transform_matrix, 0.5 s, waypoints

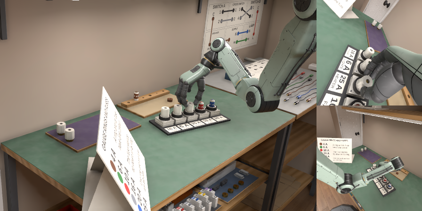R 534 -192 85, 0 0 -100, 62 78 0, 30, tips 20 31 148, 31 79 150, 8 80 150, -13 49 79. Base. Camera -130 1282 723, 45 -81 -38, -86 -51 8
matrix: -0.785 0.620 0.001 0.534 0.620 0.785 0.005 -0.192 0.002 0.005 -1.000 0.085; gripper: 0.030; thumb: 0.020 0.031 0.148; index: 0.031 0.079 0.150; middle: 0.008 0.080 0.150; ring: -0.013 0.049 0.079
base: 0.000 0.000 0.000

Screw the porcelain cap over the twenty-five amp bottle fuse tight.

matrix: -0.732 0.681 0.003 0.533 0.681 0.732 0.005 -0.191 0.001 0.006 -1.000 0.085; gripper: 0.012; thumb: 0.021 0.048 0.144; index: 0.030 0.069 0.148; middle: 0.008 0.071 0.147; ring: -0.013 0.049 0.077
